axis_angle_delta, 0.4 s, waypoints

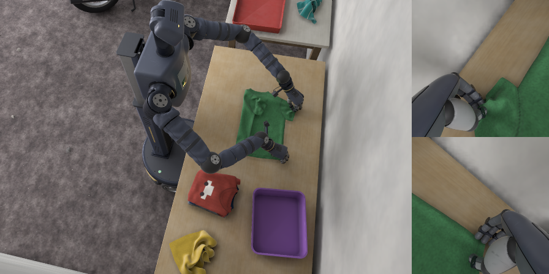R 639 -140 798, 4 1 -100, 100 6 4, 27, tips 16 26 124, 21 68 125, 4 68 125, -12 68 122, -28 70 109. L 680 165 796, 5 -2 -100, -91 42 -6, 0, tips 15 -45 122, 17 -59 126, 4 -55 125, -13 -50 122, -27 -53 109. Base. Camera 469 -887 2382, -13 43 -89, 97 24 -2

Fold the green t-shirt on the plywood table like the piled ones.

right position: 0.2 0.0 -0.5; rotation: -0.38 0.90 0.21 0.1; gripper: 2.7; thumb: -0.1 0.0 0.1; index: 0.0 0.0 0.0; middle: 0.0 0.0 0.1; ring: 0.0 0.0 0.0; little: 0.0 0.0 0.0
left position: -0.1 0.2 -0.9; rotation: 0.50 0.86 0.14 0.7; thumb: 0.4 -2.6 -1.4; index: 0.2 2.1 -0.9; middle: 0.0 0.8 -0.4; ring: 0.0 -0.1 0.0; little: 0.0 0.0 0.0
base: 0.0 0.0 -0.1
